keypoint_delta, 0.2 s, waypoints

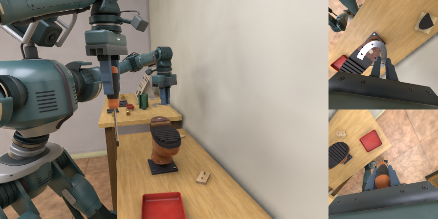R -122 62 493, 0 100 1, -20 1 -98, 27. L -1 189 944, 0 100 0, 71 0 70, 14. Base. Camera 469, -1 23 97, 100 3 0

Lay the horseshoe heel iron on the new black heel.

R500500500495500473506499526 L503489545484500494515500507 B500500500
